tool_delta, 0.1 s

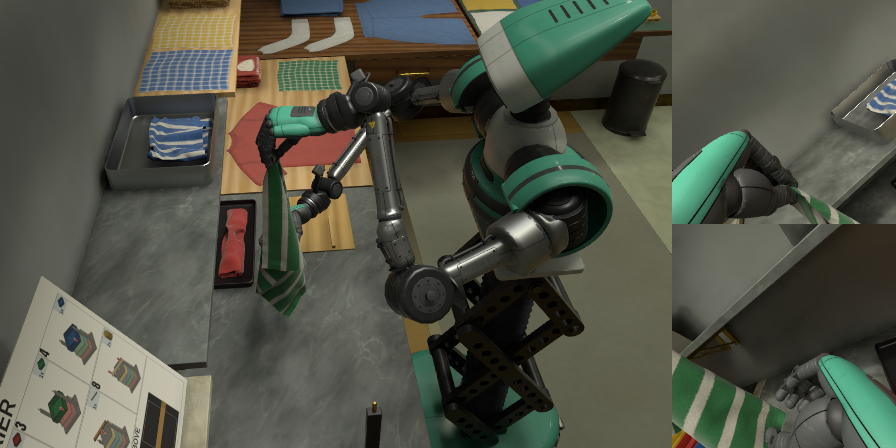R -131 992 1030, 0 24 -97, -100 -1 0, 29, tips 15 25 124, 21 69 126, 4 69 126, -13 70 121, -27 71 109. L -118 649 923, -41 91 4, 90 42 -10, 0, tips 15 -41 126, 21 -52 126, 4 -48 125, -13 -47 122, -28 -49 109. Base. Camera 1210, 0 66 75, 100 0 0

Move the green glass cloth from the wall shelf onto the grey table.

R499499485500500500504t500497500i500501500m500501500r500502500l500501500 L500500500500500500501t501480493i498513495m500504498r500500500l500500500 B500500500
